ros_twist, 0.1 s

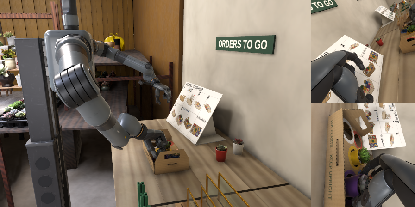R 395 -228 72, 46 -30 -84, 67 73 11, 31, tips 16 13 124, 26 75 125, 6 45 64, -14 43 56. L 529 249 165, 13 -27 -95, -57 76 -30, 39, tips 17 -9 116, 27 -84 117, 6 -43 74, -13 -40 67. Base. Camera 177 -1102 540, 21 94 -26, 98 -22 -1

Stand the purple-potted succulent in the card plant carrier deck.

right_twist: {linear: {x: 0.003, y: -0.001, z: -0.043}, angular: {x: 0.00, y: 0.00, z: 0.00}}
right_gripper: {position: 0.016}
right_thumb: {thumb_x: 0.000, thumb_y: 0.000, thumb_z: 0.000}
right_index: {index_x: 0.000, index_y: 0.000, index_z: 0.000}
right_middle: {middle_x: 0.000, middle_y: 0.000, middle_z: 0.000}
right_ring: {ring_x: 0.000, ring_y: 0.000, ring_z: 0.000}
left_twist: {linear: {x: 0.000, y: 0.000, z: 0.000}, angular: {x: 0.00, y: 0.00, z: 0.00}}
left_gripper: {position: 0.038}
left_thumb: {thumb_x: 0.000, thumb_y: 0.000, thumb_z: 0.000}
left_index: {index_x: 0.000, index_y: 0.000, index_z: 0.000}
left_middle: {middle_x: 0.000, middle_y: 0.000, middle_z: 0.000}
left_ring: {ring_x: 0.000, ring_y: 0.000, ring_z: 0.000}
cmd_vel: {linear: {x: 0.000, y: 0.000}, angular: {z: 0.00}}
